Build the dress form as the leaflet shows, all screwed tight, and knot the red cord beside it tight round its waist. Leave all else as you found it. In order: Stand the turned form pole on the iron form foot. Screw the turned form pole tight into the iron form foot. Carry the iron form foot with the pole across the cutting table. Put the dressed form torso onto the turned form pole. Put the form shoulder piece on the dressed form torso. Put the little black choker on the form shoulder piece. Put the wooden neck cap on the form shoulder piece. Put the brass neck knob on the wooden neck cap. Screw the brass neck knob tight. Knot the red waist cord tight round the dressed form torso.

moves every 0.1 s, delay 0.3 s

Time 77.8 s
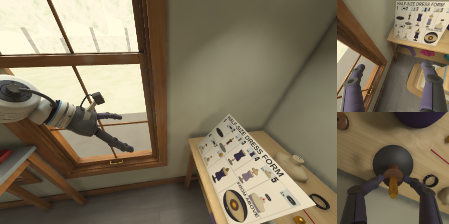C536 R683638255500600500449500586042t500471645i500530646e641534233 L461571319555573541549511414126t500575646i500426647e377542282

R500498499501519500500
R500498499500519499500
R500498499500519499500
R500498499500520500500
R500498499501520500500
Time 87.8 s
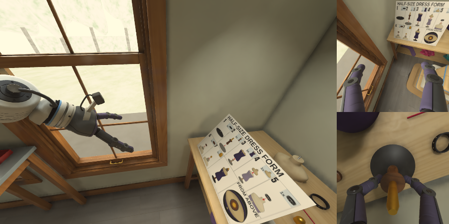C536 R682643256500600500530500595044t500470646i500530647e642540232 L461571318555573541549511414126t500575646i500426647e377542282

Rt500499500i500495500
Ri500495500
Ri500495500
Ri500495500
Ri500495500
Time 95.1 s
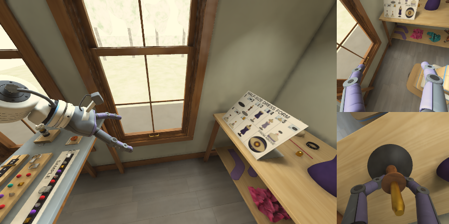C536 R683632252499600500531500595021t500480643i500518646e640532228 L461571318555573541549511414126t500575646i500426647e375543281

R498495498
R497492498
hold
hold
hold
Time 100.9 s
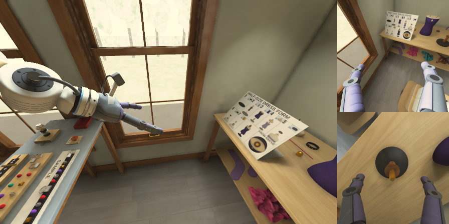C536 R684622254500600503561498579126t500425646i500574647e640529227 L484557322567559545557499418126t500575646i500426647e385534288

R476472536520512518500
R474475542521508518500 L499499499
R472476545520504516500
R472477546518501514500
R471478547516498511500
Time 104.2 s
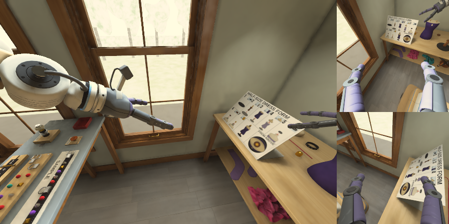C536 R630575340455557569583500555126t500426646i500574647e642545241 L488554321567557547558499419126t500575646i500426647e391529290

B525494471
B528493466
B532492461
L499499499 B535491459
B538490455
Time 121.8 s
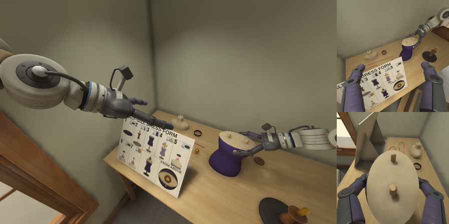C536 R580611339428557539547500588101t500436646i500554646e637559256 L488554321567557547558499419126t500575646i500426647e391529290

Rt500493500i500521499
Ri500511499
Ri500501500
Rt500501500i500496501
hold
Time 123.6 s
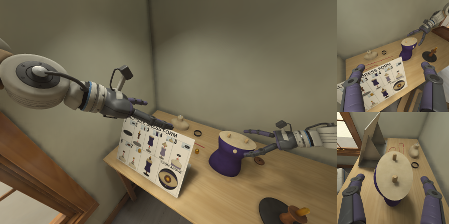C536 R588603335428557539547500588126t500426646i500574647e639554250 L488554321567557547558499419126t500575646i500426647e391529290

R505492495
R502496497
R500498498
hold
hold
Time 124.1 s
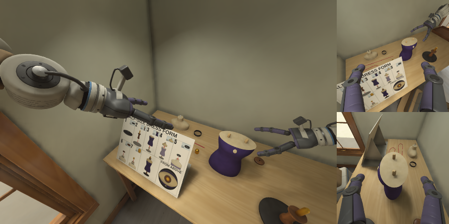C536 R595596331428557539547500588126t500426646i500574647e641551247 L488554321567557547558499419126t500575646i500426647e391529290

R496501500
R493504503
R489509506
R485513508500499499500
R482516509
R480516510
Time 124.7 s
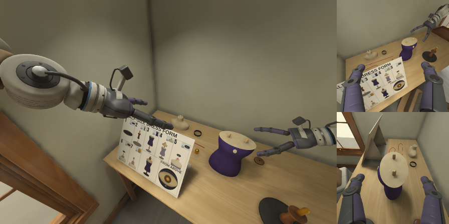C536 R594597332428557539547500588126t500426646i500574647e640551248 L488554321567557547558499419126t500575646i500426647e391529290

R481515509
R484513508
R488510505
R490507503
R492505502
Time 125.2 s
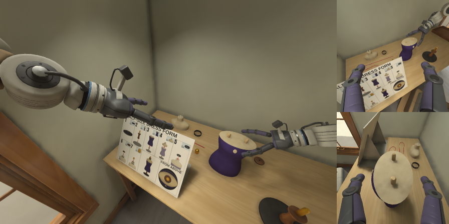C536 R585606337428558538546500589126t500426646i500574647e638557254 L488554321567557547558499419126t500575646i500426647e391529290

R495502501
hold
hold
hold
Rt500505500i500495500
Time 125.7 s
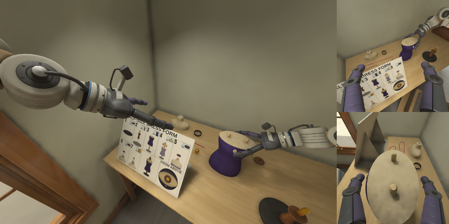C536 R581611340428558538546500589126t500426646i500574647e636560257 L488554321567557547558499419126t500575646i500426647e391529290

hold
Rt500505500
Rt500504500i500496500
Rt500504500i500496500
Ri500496500
Rt500501500i500496500
Rt500498500i500496499
Ri500496499
Ri500496500
Ri500495500
Ri500494500
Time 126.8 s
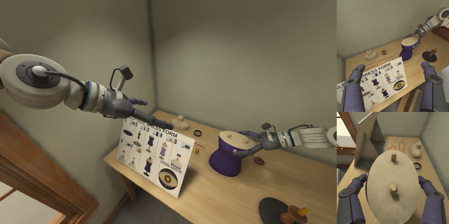C536 R581611340428558538546500589113t500432646i500562647e636560257 L488554321567557547558499419126t500575646i500426647e391529290

hold
Ri500495500
Rt500501500i500499500
Rt500513502i500485501
Rt500526503i500466498
Rt500539500i500447489
Rt500540499i500445487
Rt500542498i500444486
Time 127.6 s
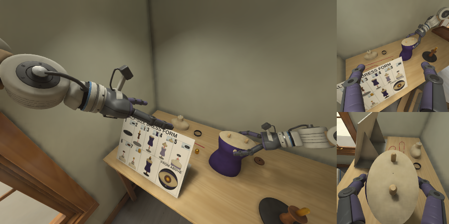C536 R581611340428558538546500589105t500433646i500555646e636560257 L488554321567557547558499419126t500575646i500426647e391529290

Ri500444485
hold
Ri500444486
hold
hold
hold
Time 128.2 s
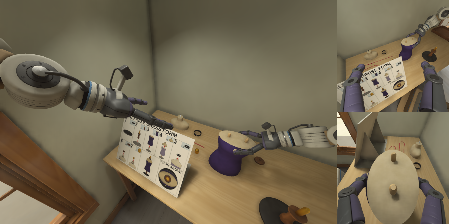C536 R581611340428558538546500589100t500437646i500553647e636560257 L488554321567557547558499419126t500575646i500426647e391529290

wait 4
Rt500521502i500470498
Rt500499500i500500501
Rt500498500i500502500
Rt500496499i500503500
Rt500491499i500510500
R498499499t500490500i500519500
Rt500494501i500519499
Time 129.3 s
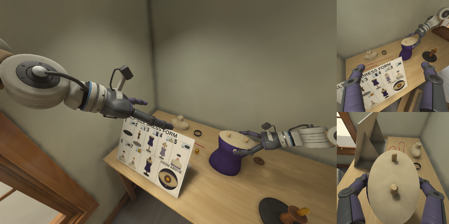C536 R581611340428558538546500589104t500436646i500557647e636560257 L488554321567557547558499419126t500575646i500426647e391529290

Rt500497500i500509499
Ri500499500
hold
hold
hold
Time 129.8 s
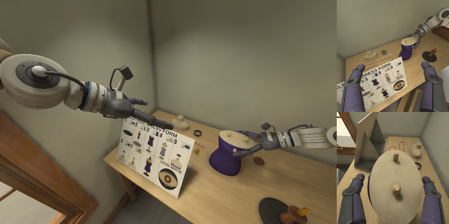C536 R580611340428558538546500589126t500426646i500578646e636560257 L488554321567557547558499419126t500575646i500426647e391529290

Rt500501500
R500497498
R502495497
R505492496
R509489493
R513485491
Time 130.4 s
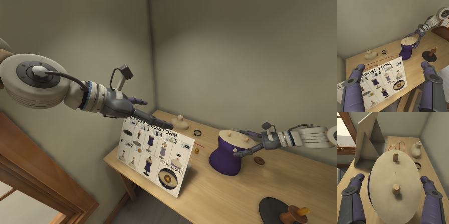C536 R581611340428558538546500589126t500426646i500574646e636560257 L488554321567557547558499419126t500575646i500426647e391529290

R515483490
R516481490
R516482490
R516482490
R513485491
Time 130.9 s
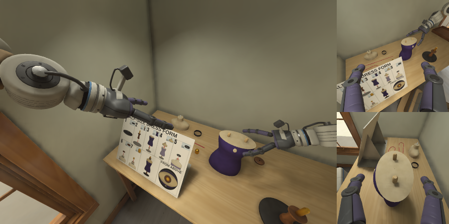C536 R588604336428558538547500589126t500426646i500574646e638556253 L488554321567557547558499419126t500575646i500426647e391529290

R509488493
R505492495
R502495497
hold
hold
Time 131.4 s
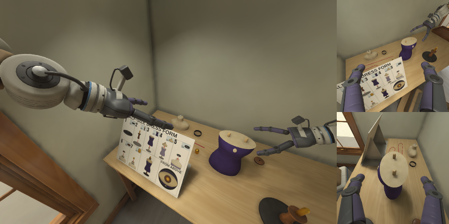C536 R595597332428558538547500589126t500426646i500574646e640552249 L488554321567557547558499419126t500575646i500426647e391529290

hold
R496501500
R493504503500499500500
R488509506
R483513508
R481515510
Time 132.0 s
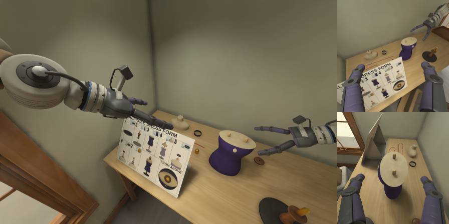C536 R595597333428558538546500589126t500426646i500574646e640552249 L488554321567557547558499419126t500575646i500426647e391529290

R481515510
R481515510501500500500
R483514508
R486511506
R489508504500500500500e496503509
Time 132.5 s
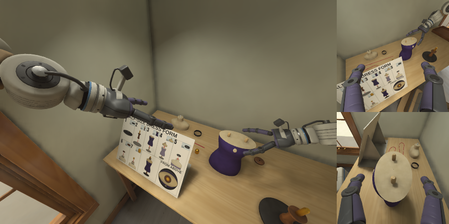C536 R586605338427558537545500589126t500426646i500574646e638557255 L488554321567557547558499419126t500575646i500426647e391529290

R493504502
R495502501
hold
hold
hold
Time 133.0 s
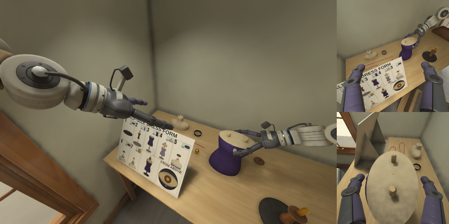C536 R581611341427557537545500589126t500426646i500574646e636560259 L488554321567557547558499419126t500575646i500426647e391529290

Rt500506500i500495500
hold
Rt500505500i500495500
Rt500504500i500495500
Ri500495500
Rt500503500i500495500
Rt500498500i500496500
Ri500496500
Ri500496500
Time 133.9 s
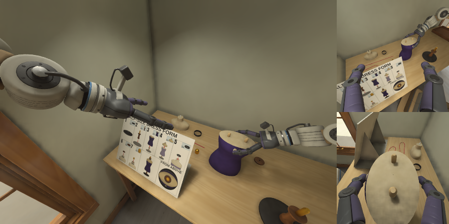C536 R580611341427557537545500589115t500433646i500565647e636560259 L488554321567557547558499419126t500575646i500426647e391529290

Ri500496500
Ri500496500
Ri500496500
Ri500496500
Ri500495500
Ri500495500
Rt500504500i500499500
Rt500515502i500484500
Rt500529502i500464497
Rt500541500i500445488
Ri500444488
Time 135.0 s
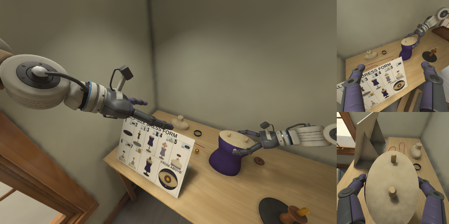C536 R580611341427557537545500589105t500433646i500555647e636560259 L488554321567557547558499419126t500575646i500426647e391529290

Rt500541498i500443485
hold
hold
Ri500444486
hold
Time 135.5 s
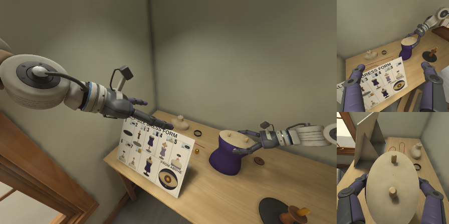C536 R580611342427557537545500589100t500437646i500553647e636560259 L488554321567557547558499419126t500575646i500426647e391529290

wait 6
Rt500525501i500464496
Rt500504501i500494501
Rt500498500i500502500
Rt500496500i500503500
Rt500493499i500508500
Rt500490500i500519500
Rt500493501i500520499
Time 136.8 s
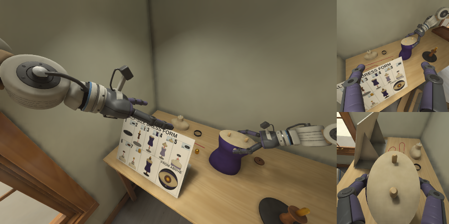C536 R580611342427557537545500589103t500436646i500556646e636560259 L488554321567557547558499419126t500575646i500426647e391529290

Rt500495500i500511499
Rt500499500i500501500
Ri500496501
hold
Rt500501500
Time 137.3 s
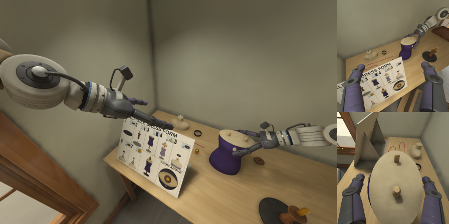C536 R580611341427557537545500589126t500425646i500578646e636560259 L488554321567557547558499419126t500575646i500426647e391529290

hold
R500497498
R501496497
R505493496
R509489494
R512485492
R515483490
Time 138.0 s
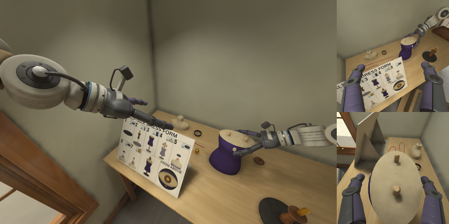C536 R581611341427557537545500589126t500426646i500574647e636560259 L488554321567557547558499419126t500575646i500426647e391529290

R516482490
R516482490
R516482490
R514484491
R510488493
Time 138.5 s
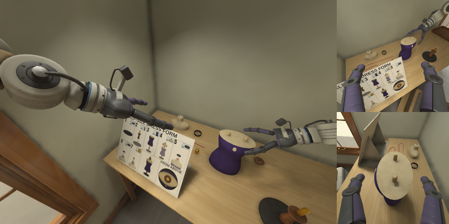C536 R589603337427557537545500589126t500426646i500574647e638556254 L488554321567557547558499419126t500575646i500426647e391529290

R505492495
R502495497
hold
R499498498
hold
